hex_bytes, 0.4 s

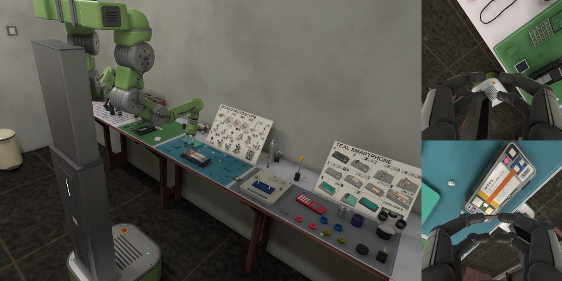R -79 721 1356, -11 99 0, 1 0 -100, 19, tips 19 -18 131, 18 18 131, -18 12 128, -18 -11 128. L -616 664 1689, 0 100 0, 97 0 24, 19, tips 19 17 131, 18 -17 131, -18 -17 131, -18 17 131. Base. Camera 807, 3 45 89, 100 -7 0

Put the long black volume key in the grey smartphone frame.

8268F38677C87FF61EF5C8008008008008008008008008008008008007FD7FD7FE800800800DB1800800800800800800800800800800800800800800800
